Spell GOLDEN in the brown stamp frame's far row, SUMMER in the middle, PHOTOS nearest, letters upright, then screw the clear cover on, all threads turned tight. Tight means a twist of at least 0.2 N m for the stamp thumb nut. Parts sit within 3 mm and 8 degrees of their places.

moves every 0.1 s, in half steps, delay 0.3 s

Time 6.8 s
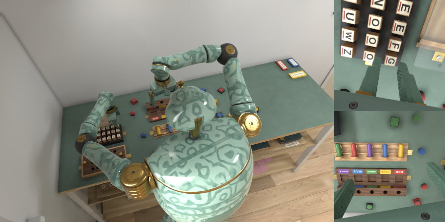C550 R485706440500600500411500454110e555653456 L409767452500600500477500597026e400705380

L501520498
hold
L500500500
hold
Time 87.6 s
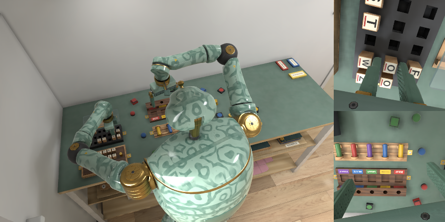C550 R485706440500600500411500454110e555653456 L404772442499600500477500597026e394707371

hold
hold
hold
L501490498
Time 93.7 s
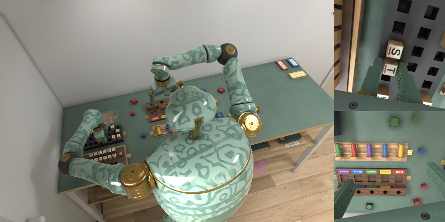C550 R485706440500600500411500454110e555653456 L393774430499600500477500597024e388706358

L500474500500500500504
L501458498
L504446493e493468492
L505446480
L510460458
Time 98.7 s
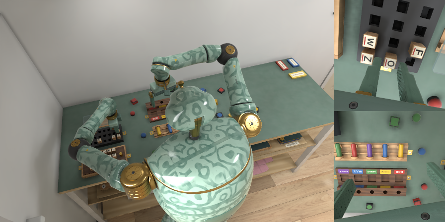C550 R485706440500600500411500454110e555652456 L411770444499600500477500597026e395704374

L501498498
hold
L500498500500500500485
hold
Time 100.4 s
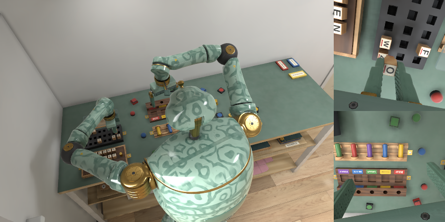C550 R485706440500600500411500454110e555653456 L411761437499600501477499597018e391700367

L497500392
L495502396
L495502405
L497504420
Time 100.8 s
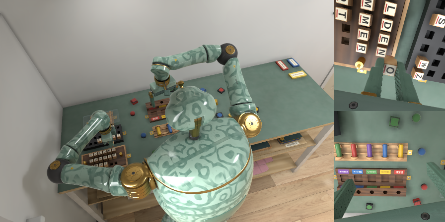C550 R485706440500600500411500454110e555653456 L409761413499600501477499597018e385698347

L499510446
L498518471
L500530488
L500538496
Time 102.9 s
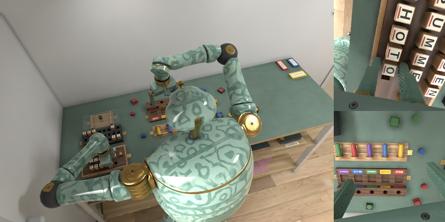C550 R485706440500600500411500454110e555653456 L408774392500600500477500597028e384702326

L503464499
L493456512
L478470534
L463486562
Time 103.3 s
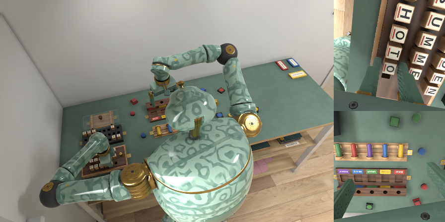C550 R485706440500600500411500454110e555652456 L408772392500600500477500597026e384701326

L451494582
L443498592
L441500595
L445502588502502501500
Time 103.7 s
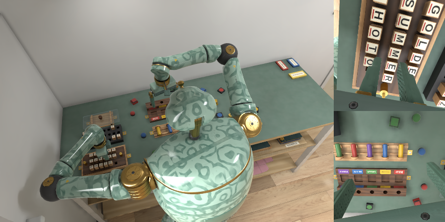C550 R485706439500600500411500454110e555652456 L402767402500600500477500597026e383699331

L451500578
L465502558
L478508534501500503500
L488522516
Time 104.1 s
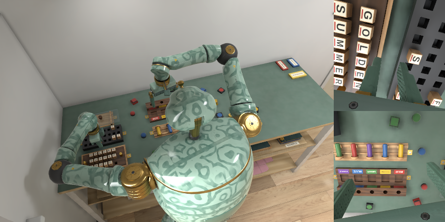C550 R485706440500600500411500454110e555652456 L390767421500600500478500597026e385701348

L494536506
L500536500
L501518498
hold
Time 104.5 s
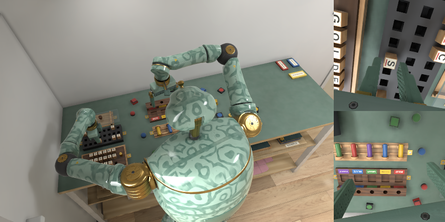C550 R485706440500600500411500454110e555652456 L386769428500600500478500597026e387703356

hold
L500500500500500500485
L500500500
hold
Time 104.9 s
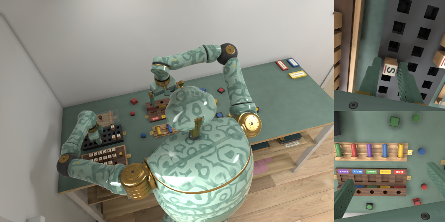C550 R485706440500600500411500454110e555652456 L386774428499600500478500597026e388705357

hold
L501490498
L500474500e496478495
L501456498502500501504e494472494
L505444496
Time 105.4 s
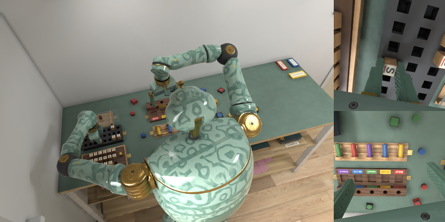C550 R485706440500600500411500454110e555652456 L386774428499600500478500597018e388705357

L512446486
L525462473498500499500
L537480455
L549492438
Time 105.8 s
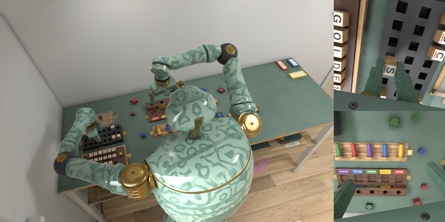C550 R485706440500600500411500454110e555652456 L386767428499600501478499597018e387701355

L556498431
L559500430
L561500429
L561500429
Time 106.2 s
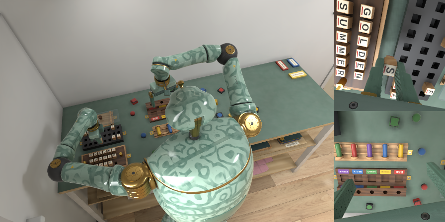C550 R485706440500600500411500454110e555652456 L392761421499600500478499597018e384698347

L555500432
L547502442
L536506456
L522514473
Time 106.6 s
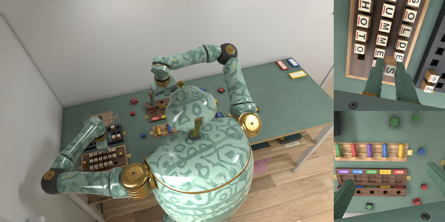C550 R485706440500600500411500454110e555652456 L406760404499600501478499597018e383697335

L512524486
L506536494
L501532498
hold
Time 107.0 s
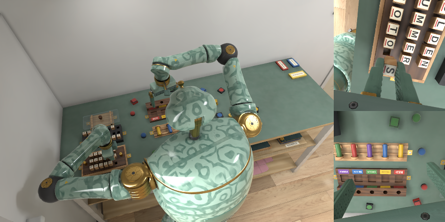C550 R485706440500600500411500454110e555652456 L413762394499600500478499597018e383697329

L500502500
hold
hold
L500512500
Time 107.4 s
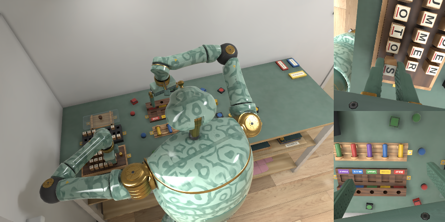C550 R485706440500600500411500454110e555652456 L414768394499600500478500597018e384700329

L500526500
L498530499500498500500
L498526499
L500514500
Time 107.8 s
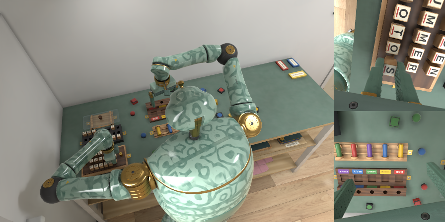C550 R485706440500600500411500454110e555652456 L414770394499600500478500597018e384700329

hold
hold
L501500498500500500510
L501500498500500500508
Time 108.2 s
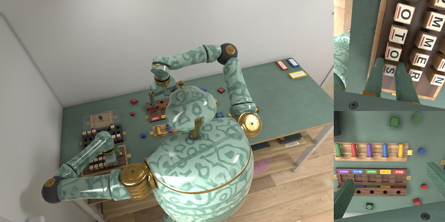C550 R485706439500600500411500454110e555652456 L414774394500600500477500597018e384702330

hold
hold
L500486500
L500462500
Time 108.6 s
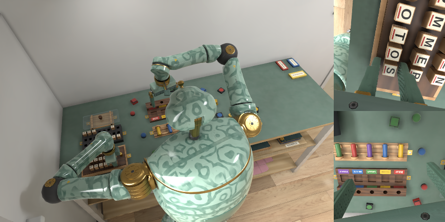C550 R485706440500600500411500454110e555652456 L414774394500600500477500597026e384702330

L497446510501508503519
L489448528502520508500
L476458553503528511500e497480542
L466466580504532514500e499486562
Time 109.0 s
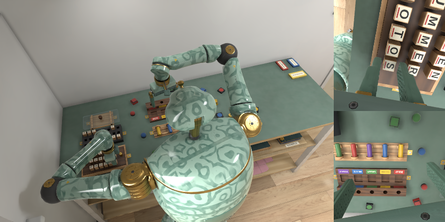C550 R485706440500600500411500454110e555652456 L414769394499600500477500597026e384701329

L460474595503532515500e504494574
L459484601504532514500
L456490601504532514500
L456496601505532515500
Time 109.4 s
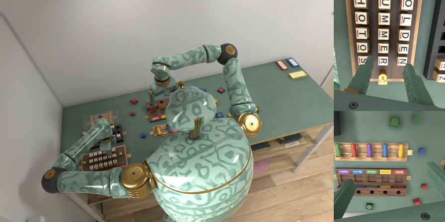C550 R485706440500600500411500454110e555653456 L408761407491600503499497600045e383697337

L455500603505532515500
L455504603505532515500
L458508602505532515500
L458510602505532515500
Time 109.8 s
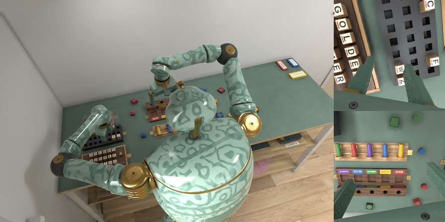C550 R485706440500600500411500454110e555653456 L399759429483598509523496597045e386698353

L456514601504532516500
L456516601504532516500
L463518589505532515500
L471516566507532516500
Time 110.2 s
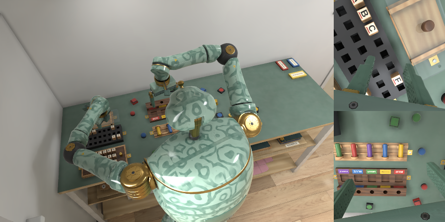C550 R485706440500600500411500454110e555653456 L391760449477596515542496590045e392702369

L482510540506526513500
hold
L498502503
hold
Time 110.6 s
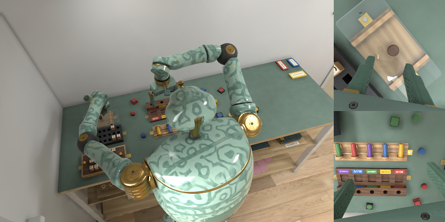C550 R485706440500600500411500454110e555653456 L383764469471593524565500576045e402706382

hold
L491532508501500503500
L479560516
L482558515501500503500
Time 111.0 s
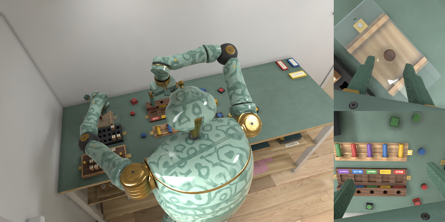C550 R485706440500600500411500454110e555653456 L382764470471592526567500574045e402707383

L488536509502500504500
L494516503
hold
hold
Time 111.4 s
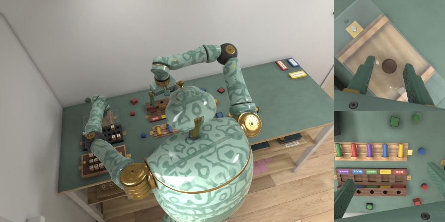C550 R485706440500600500411500454110e555653456 L379774473469591527567501574045e407711387

hold
L501498498500498500465
hold
hold
hold
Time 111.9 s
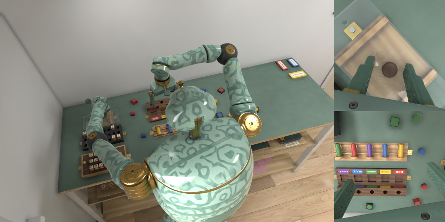C550 R485706440500600500411500454110e555653456 L378775473469591527567501574045e409712388

L500488500
L500470500
L502450497e480472486
L505436487e469464478
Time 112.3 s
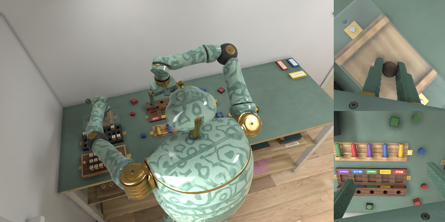C550 R485706440500600500411500454110e555653456 L378775473468591527566501575021e409712388

L509436464
L518452432501502498500
L524472405
L526488395
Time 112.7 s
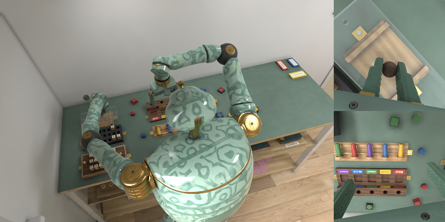C550 R485706440500600500411500454110e555653456 L379765471468591527566501575021e405707385

L528496394
L528502394
L528504394
L528506394
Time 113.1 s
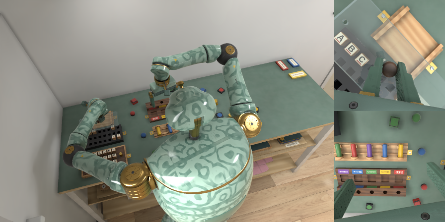C550 R485706439500600500411500454110e555653456 L383759455468591528567500574021e391704367

L528506394
L528506394
L526506395
L526506395
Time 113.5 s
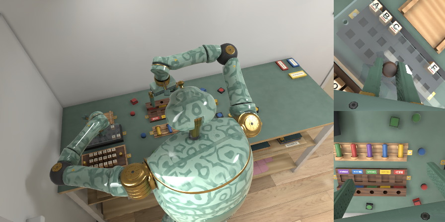C550 R485706440500600500411500454110e555653456 L389760429469591528567500574021e385703347

L524504405
L519502430
L512502459
L505502482
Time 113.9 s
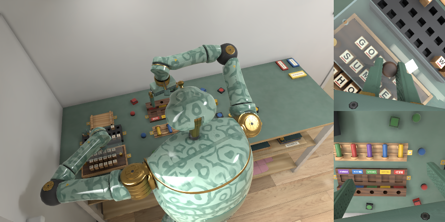C550 R485706440500600500411500454110e555653456 L394762410469591528567500574021e384701328

hold
hold
hold
L501500498
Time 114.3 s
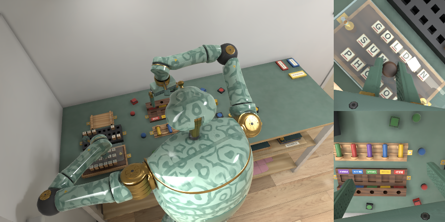C550 R485706440500600500411500454110e555653456 L396762400469591528567500574021e385700319

L498506499
L498510499
L500510500
L500508500
L500508500
L501510498
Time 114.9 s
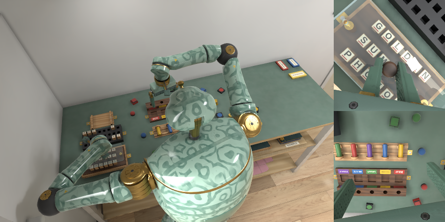C550 R485706440500600500411500454110e555653456 L396764400469591528567500574021e385700319

L501510498
L501510498500502500500
L501510498
L501508498
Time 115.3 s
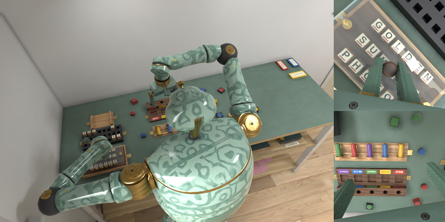C550 R485706440500600500411500454110e555653456 L396766400469591528567500574021e385701319

L501498498
hold
hold
hold
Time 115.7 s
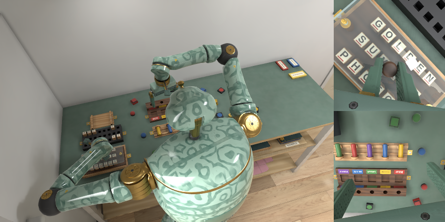C550 R485706439500600500411500454110e555653456 L396768400469591528567500574021e385702319

hold
hold
L502498501500500500519
hold
hold
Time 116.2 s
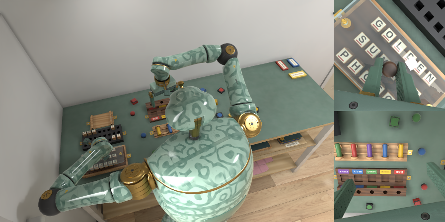C550 R485706440500600500411500454110e555653456 L396768400469591528567500574021e385702319

hold
L502492497
L510470490
L519452488498496499503
L524456498494488490500
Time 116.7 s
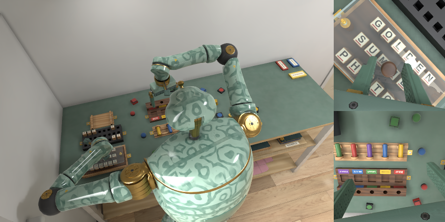C550 R485706440500600500411500454110e555653456 L396768400469591528567500574040e385702319

L527468513489482482500
L535480527489480480500
L545490535488480481500
L549496535489478480500
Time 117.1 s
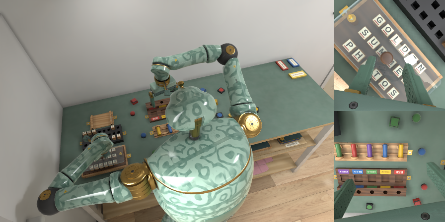C550 R485706439500600500411500454110e555653456 L400759399472593524563499578043e385699319

L549498535489478480500
L548498537489480480500
L547498534489480480500
L538500526489478480500
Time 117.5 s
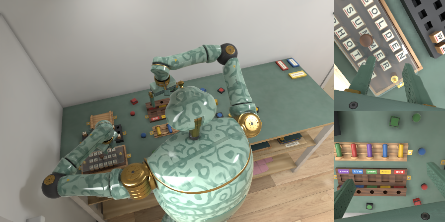C550 R485706440500600500411500454110e555653456 L409757406483598512550498587043e383700334

L527500518491470483500
L514500508496440491500
L506498501499414497500
L501498498501402498500
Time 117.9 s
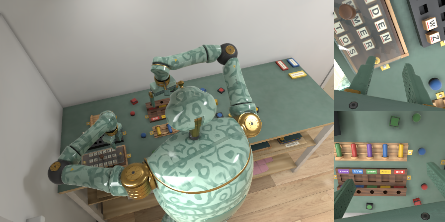C550 R485706440500600500411500454110e555653456 L418757412497600501535500594043e385700347

L501500498500402500500
L500500500500402500500
L500498500502400501500e498478499
L500498500502400501500
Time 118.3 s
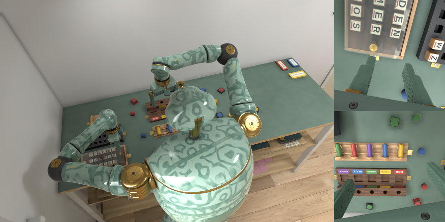C550 R485706440500600500411500454110e555653456 L419757413500600500473500596043e385698349

L501498498500414500500
L501498498500450500500
L500498500500484500500
hold
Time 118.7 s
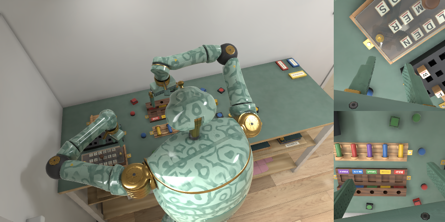C550 R485706440500600500411500454110e555653456 L419757413499600500420499560043e385694349

hold
L501500498 B500499499
L501500498500500500500 B498496495
B495490487
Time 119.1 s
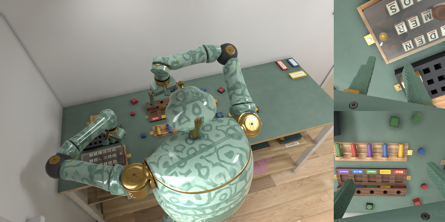C550 R485706440500600500411500454110e555653456 L419757413499600500409499541043e385693350

B491483478
B488476470
B485470463
B482466456
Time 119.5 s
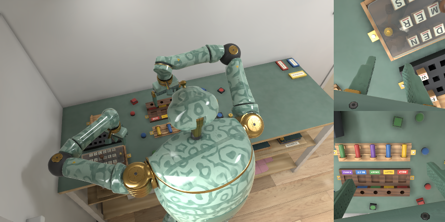C550 R490706441501600500410500456110e559653455 L424758416500600500410500544043e387693352

B479462450
B477457445
B475454441
B474452438
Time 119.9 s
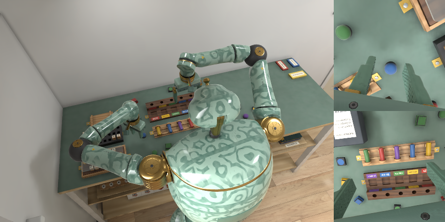C550 R517706444500600500406500467110e584653451 L448757427500600500416500554043e402693367

B473451436
B472450435
B472450435
B474451437
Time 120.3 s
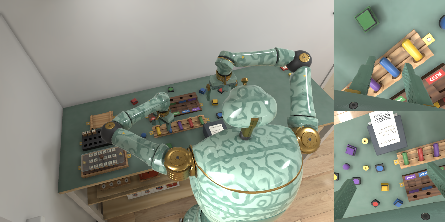C550 R558706443500600500401500484110e624653438 L487757438499600500427500568043e430693387

B475454440
B476456444
B478460449
B481464454
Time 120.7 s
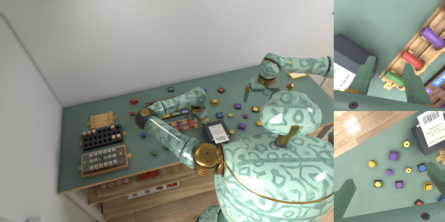C550 R596706434500600500400500501110e665653416 L525757442499600500439499580043e464693403

B484469460
B487475468
B490481475
B494487483
